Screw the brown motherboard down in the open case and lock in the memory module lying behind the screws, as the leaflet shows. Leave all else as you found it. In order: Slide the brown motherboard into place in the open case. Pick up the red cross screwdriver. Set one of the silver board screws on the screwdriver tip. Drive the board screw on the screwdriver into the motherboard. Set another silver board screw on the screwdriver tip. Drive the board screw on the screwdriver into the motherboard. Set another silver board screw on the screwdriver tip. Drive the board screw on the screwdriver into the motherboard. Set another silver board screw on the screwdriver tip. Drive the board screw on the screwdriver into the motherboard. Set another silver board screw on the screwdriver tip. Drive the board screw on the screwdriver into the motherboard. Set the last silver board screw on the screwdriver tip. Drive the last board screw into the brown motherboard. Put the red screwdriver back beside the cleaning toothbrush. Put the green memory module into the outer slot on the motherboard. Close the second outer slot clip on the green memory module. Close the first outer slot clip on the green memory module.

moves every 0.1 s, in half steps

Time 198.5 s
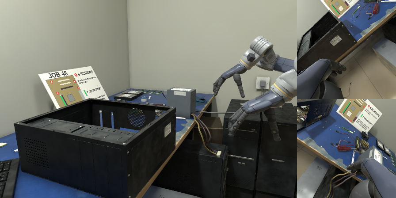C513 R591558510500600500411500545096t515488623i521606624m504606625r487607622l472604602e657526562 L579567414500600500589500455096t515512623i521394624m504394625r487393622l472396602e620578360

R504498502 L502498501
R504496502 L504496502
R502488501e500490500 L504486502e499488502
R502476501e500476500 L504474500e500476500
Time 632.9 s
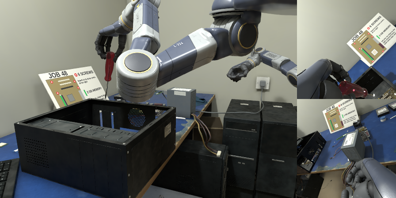C513 R617549560470549418414522545007t517531606i518563608m506544574r490540566l479539559e676540519 L469513465476596514579527444023t517471624i523434625m504433625r487438621l472435609e496518381

L482498457500486500500
L472500436500478500500
L462504430497474496500
L445524462490468481500e488476505
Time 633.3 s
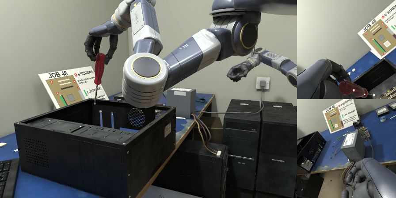C513 R617549559470549418414522545007t517531606i518563608m506544574r490540566l479539559e676540519 L461514452478597508588523459023t517471624i523434625m504433625r487438621l472435609e500520376

L434546502482462466500
L441556526483452464500
L458558528487444473500e459462566
L480550517492436485500e472450542
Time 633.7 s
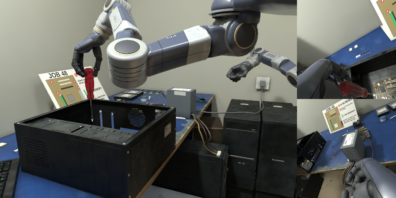C513 R617549560470549418414522545007t517531606i518563608m506544574r490540566l479539559e676540519 L450527456503600493600497495023t517471624i523434625m504433625r487438621l472435609e492512388

L497540501497430496500e480444530
L503536495499428502500e482444534
L502534496500430500500t503462482i497521492e483446541
Re499498502 L500534500502430501500e485450546
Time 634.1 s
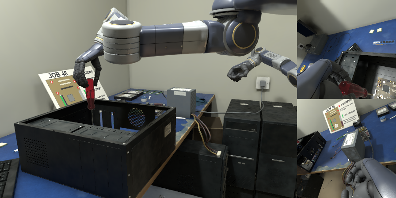C513 R617549559469549418414522545007t517531606i518563608m506544574r490540566l479539559e676540519 L450536456506600495588497547023t516471624i521433625m504433625r487438621l472435609e488500394

L499532502502428501500e488458550
L500528500500428500500e490460554
L501524498500430500500e493466553
L502520496500430500500e496472552
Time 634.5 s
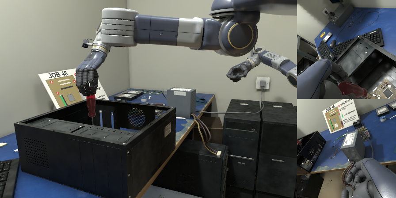C513 R617549560470549418414522545007t517531606i518563608m506544574r490540566l479539559e676540519 L449543456508600499550497586023t516471624i520433625m504433625r487438621l472435609e486491405

L502518496500428500500e498470551
L501518498500430500500e501472550
L501516498500436500500e503476547
L501508498500460500500e502488530
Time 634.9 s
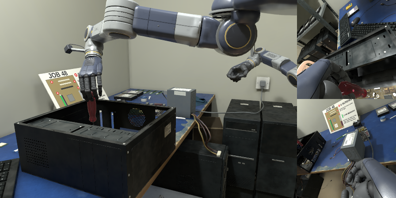C513 R617549560470549418414522545007t517531606i518563608m506544574r490540566l479539559e676540519 L449547456507600503502497600023t516471624i520433625m504433625r487438621l472435609e485485415

L501500498
hold
hold
L504516497e501502503
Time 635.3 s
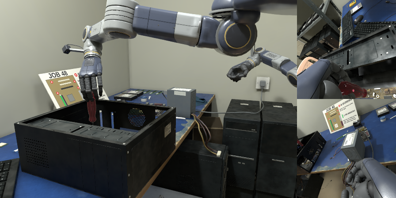C513 R617549560470549418414522545007t517531606i518563608m506544574r490540566l479539559e676540519 L449547456507600503501497600023t516471624i520433625m504433625r487438621l472435609e485485416

L501534498502500501500e501498507
L501534498e501500507
L501524498e500504509
L503514499e501502507
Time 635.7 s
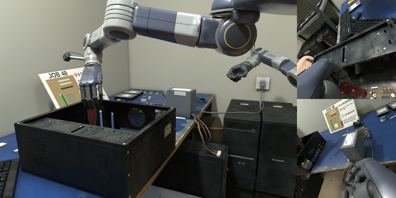C513 R617549560470549418414522545007t517531606i518563608m506544574r490540566l479539559e676540519 L449554456507600503500496600023t516471624i520433625m504433625r487438621l472435609e485485417

L503502499
Lt502462482
hold
hold
